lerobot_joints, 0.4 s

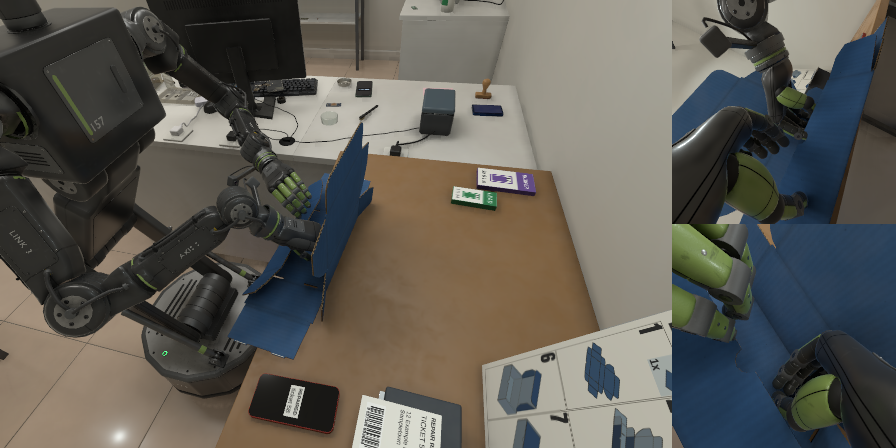R joints 32 23 -45 100 22 -70 25, 508 -70 16, 6 1 -100, 91 40 6, 2, tips 15 41 122, 20 58 125, 4 59 125, -12 60 122, -28 62 109. L joints 13 37 -50 114 -14 -16 22, 450 35 52, 71 -27 -65, -29 73 -62, 53, tips 15 -15 124, 21 -83 126, 4 -83 125, -12 -84 121, -27 -85 109. Torso joints 423. Base. Camera 708 -509 609, -20 67 -72, 97 24 -6
{"right_j1.pos": 32.2, "right_j2.pos": 23.3, "right_j3.pos": -45.4, "right_j4.pos": 100.4, "right_j5.pos": 22.3, "right_j6.pos": -69.5, "right_j7.pos": 24.9, "right_grip.pos": 2, "right_thumb_x.pos": 15.5, "right_thumb_y.pos": 41.4, "right_thumb_z.pos": 122.2, "right_index_x.pos": 20.4, "right_index_y.pos": 57.6, "right_index_z.pos": 124.7, "right_middle_x.pos": 4.0, "right_middle_y.pos": 59.3, "right_middle_z.pos": 125.1, "right_ring_x.pos": -12.4, "right_ring_y.pos": 60.1, "right_ring_z.pos": 121.8, "right_little_x.pos": -27.8, "right_little_y.pos": 62.0, "right_little_z.pos": 109.4, "left_j1.pos": 12.8, "left_j2.pos": 37.4, "left_j3.pos": -49.8, "left_j4.pos": 113.6, "left_j5.pos": -14.1, "left_j6.pos": -15.6, "left_j7.pos": 22.3, "left_grip.pos": 55, "left_thumb_x.pos": 15.2, "left_thumb_y.pos": -14.5, "left_thumb_z.pos": 124.3, "left_index_x.pos": 20.9, "left_index_y.pos": -82.9, "left_index_z.pos": 125.8, "left_middle_x.pos": 4.2, "left_middle_y.pos": -82.6, "left_middle_z.pos": 125.3, "left_ring_x.pos": -12.2, "left_ring_y.pos": -84.0, "left_ring_z.pos": 121.4, "left_little_x.pos": -27.3, "left_little_y.pos": -85.1, "left_little_z.pos": 109.4, "t1.pos": 423.1, "forward.pos": 0.0, "left.pos": 0.0, "turn_left.pos": 0.0}

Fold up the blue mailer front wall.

{"right_j1.pos": 31.6, "right_j2.pos": 23.2, "right_j3.pos": -46.0, "right_j4.pos": 99.3, "right_j5.pos": 22.4, "right_j6.pos": -69.5, "right_j7.pos": 24.6, "right_grip.pos": 9, "right_thumb_x.pos": 14.8, "right_thumb_y.pos": 35.4, "right_thumb_z.pos": 124.0, "right_index_x.pos": 21.0, "right_index_y.pos": 58.4, "right_index_z.pos": 125.2, "right_middle_x.pos": 4.1, "right_middle_y.pos": 59.4, "right_middle_z.pos": 125.4, "right_ring_x.pos": -12.4, "right_ring_y.pos": 59.6, "right_ring_z.pos": 121.8, "right_little_x.pos": -27.7, "right_little_y.pos": 62.0, "right_little_z.pos": 109.4, "left_j1.pos": 13.1, "left_j2.pos": 37.8, "left_j3.pos": -49.6, "left_j4.pos": 114.5, "left_j5.pos": -13.6, "left_j6.pos": -15.9, "left_j7.pos": 22.6, "left_grip.pos": 73, "left_thumb_x.pos": 22.4, "left_thumb_y.pos": 3.2, "left_thumb_z.pos": 123.7, "left_index_x.pos": 21.0, "left_index_y.pos": -82.8, "left_index_z.pos": 125.8, "left_middle_x.pos": 4.3, "left_middle_y.pos": -82.4, "left_middle_z.pos": 125.3, "left_ring_x.pos": -12.3, "left_ring_y.pos": -84.5, "left_ring_z.pos": 121.4, "left_little_x.pos": -27.3, "left_little_y.pos": -85.1, "left_little_z.pos": 109.5, "t1.pos": 422.3, "forward.pos": 0.0, "left.pos": 0.0, "turn_left.pos": 0.0}
